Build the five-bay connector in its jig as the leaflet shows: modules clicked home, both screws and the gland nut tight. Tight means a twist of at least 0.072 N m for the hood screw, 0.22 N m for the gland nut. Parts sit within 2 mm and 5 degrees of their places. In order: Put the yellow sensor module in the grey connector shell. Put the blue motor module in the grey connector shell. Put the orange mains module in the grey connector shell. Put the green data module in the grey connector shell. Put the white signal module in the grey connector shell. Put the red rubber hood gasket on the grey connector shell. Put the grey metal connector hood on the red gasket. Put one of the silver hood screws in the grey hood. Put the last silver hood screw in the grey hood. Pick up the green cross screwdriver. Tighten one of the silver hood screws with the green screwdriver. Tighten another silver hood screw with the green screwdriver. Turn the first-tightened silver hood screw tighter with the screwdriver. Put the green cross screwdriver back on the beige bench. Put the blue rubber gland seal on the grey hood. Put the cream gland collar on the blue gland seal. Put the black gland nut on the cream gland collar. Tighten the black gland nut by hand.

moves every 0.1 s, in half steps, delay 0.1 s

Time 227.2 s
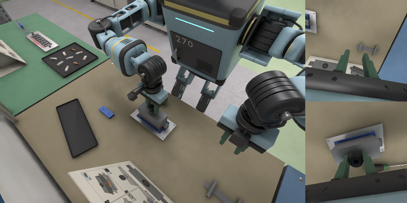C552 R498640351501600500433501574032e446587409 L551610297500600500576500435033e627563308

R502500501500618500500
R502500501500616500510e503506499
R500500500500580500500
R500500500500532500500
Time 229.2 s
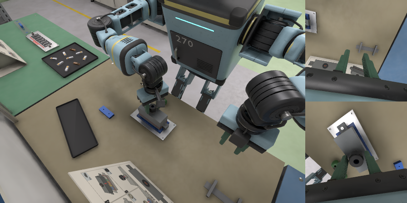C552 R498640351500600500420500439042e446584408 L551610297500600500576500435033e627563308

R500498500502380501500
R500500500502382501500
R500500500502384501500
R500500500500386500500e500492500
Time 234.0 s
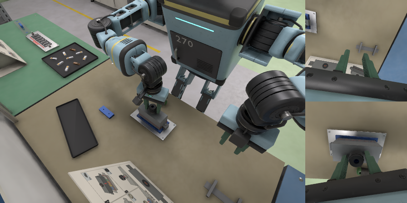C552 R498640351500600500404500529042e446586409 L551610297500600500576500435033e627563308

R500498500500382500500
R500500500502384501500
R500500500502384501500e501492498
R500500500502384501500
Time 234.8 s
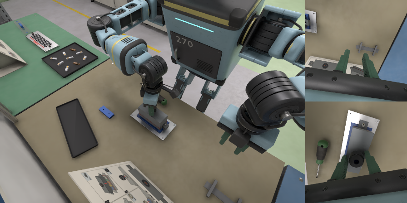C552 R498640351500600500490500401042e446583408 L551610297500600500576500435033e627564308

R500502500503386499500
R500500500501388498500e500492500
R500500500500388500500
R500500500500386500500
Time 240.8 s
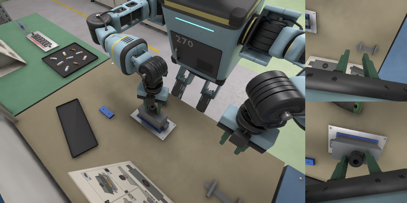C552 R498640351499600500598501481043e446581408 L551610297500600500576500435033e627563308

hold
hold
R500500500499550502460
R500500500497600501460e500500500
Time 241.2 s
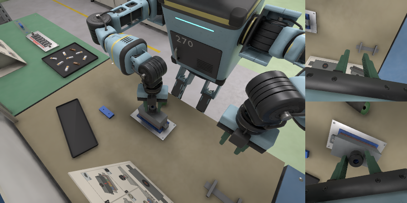C552 R498640351500600500600500492043e446581408 L551610297500600500576500435033e627563308

R500500500498616499466
R500502500498616499500
R500502500498616499500e500504500
R500502500498618499500
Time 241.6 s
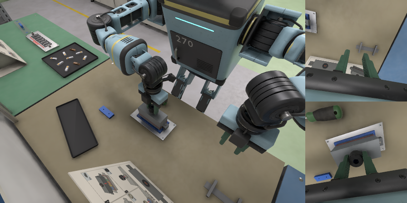C552 R498640351499600500564500423031e446582408 L551610297500600500576500435033e627563308

R500502500497618501500
R500502500497618501500e500504500
R500502500497618501500
R500502500497618501500
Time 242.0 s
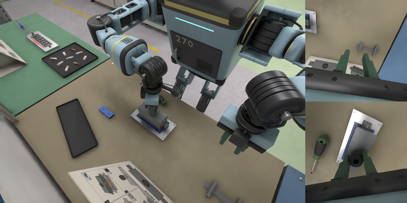C552 R498640351500600501481501402031e446583408 L551610297500600500576500435033e627563308

R500502500497616501500e500504500
R499502497499616502500
R499502497499618502500
R500502500499618502500e500506500
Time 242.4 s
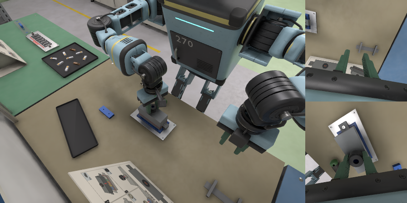C552 R498640351501600501412501452031e446584409 L551610297500600500576500435033e627563308

R500502500499616502500
R500502500499612502500
R500502500501588503500
R500502500501562503500e505498496
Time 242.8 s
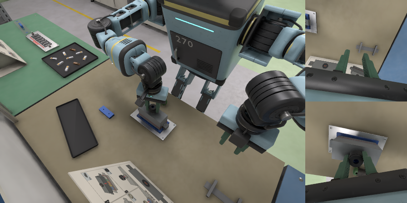C552 R498640351501600500407501537031e446586409 L551610297500600500576500435033e627564308

R500502500501550503500
R500502500501546503500
R500502500501546503500
R500502500501546503500
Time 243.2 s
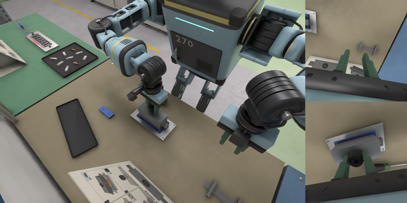C552 R498640351501600500430501571031e446587409 L551610297500600500576500435033e627563308

R500502500501546503500
R500502500501544503500
R500502500501546503500e502496497
R500502500501544503500
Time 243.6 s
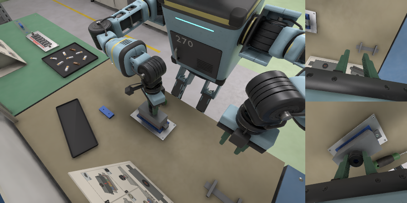C552 R498640351501600500458501591031e446588409 L551610297500600500576500435033e627563308

R500500500500492500500
hold
hold
hold
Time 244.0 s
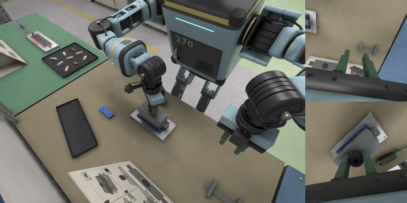C552 R498641351501600499464501593031e446588409 L551610297500600500576500435033e627563308

hold
R500500500500514500500
R500500500500528500500
R500500500500524500500
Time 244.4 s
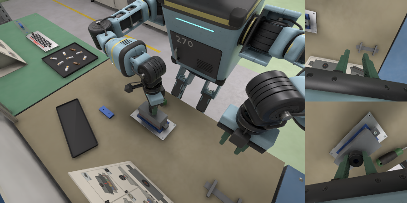C552 R498641351501600499470501595031e446588409 L551610297500600500576500435033e627563308

hold
hold
R500500500500502500515
hold
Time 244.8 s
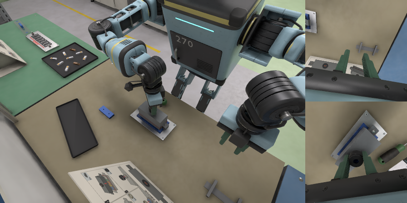C552 R498641351501600499476501597031e446588409 L551610297500600500576500435033e627563308

hold
hold
R500498500
R500488500
R500472500
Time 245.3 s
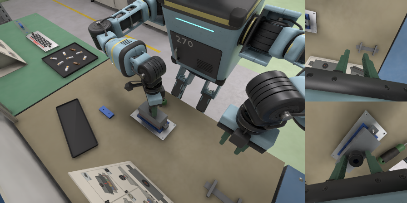C552 R498640351501600499477501597046e446588409 L551610297500600500576500435033e627563308

R502452501
R499434502
R487428511
R471432522
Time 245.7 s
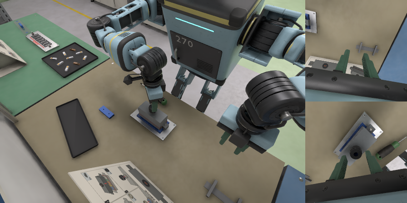C552 R498631351501600499477501597046e446583409 L551610297500600500576500435033e627563308

R448444537
R430454552
R421462560e447464578
R417466563e451454585
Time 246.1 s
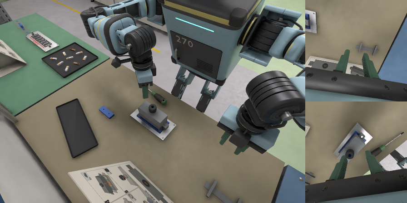C552 R487618359501600499477501597046e438578418 L551610297500600500576500435033e627563308

R417470563e457470586
R416480564e463490587
R412480564502500501500
R410484568
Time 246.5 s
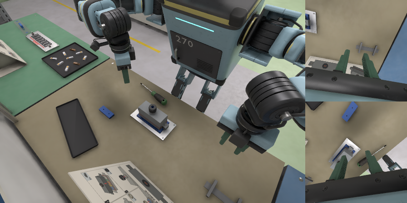C552 R469612372501600499477501597046e428571437 L551610297500600500576500435033e627563308

R410488568
R410490568
R411498569
R412504567
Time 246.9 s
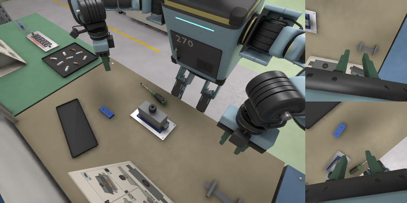C552 R448609387501600499477501597046e422572457 L551610297500600500576500435033e627563308

R414508563
R423508557e504498565
R444506541e504496544
R467502525
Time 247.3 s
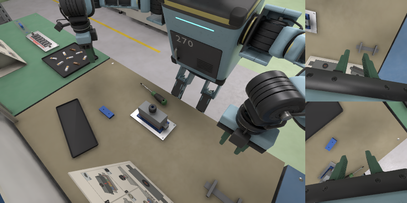C552 R430610400501600500477501597046e422574474 L551610297500600500576500435033e627563308

R486502513
R495502504
hold
hold
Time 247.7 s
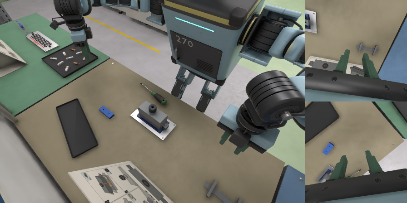C552 R425610403500600500477501597046e422574478 L551610297500600500576500435033e627563308

hold
hold
hold
hold
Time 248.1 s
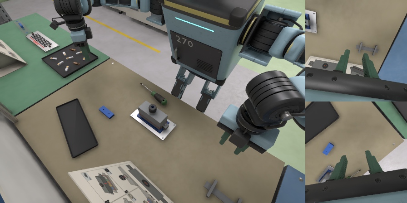C552 R425610403500600500477500597046e422574478 L551610297500600500576500435033e627563308

hold
hold
hold
hold
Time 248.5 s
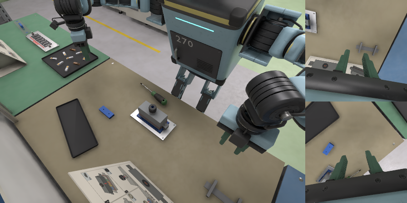C552 R425610403500600500477500597046e422574478 L551610297500600500576500435033e627563308

done
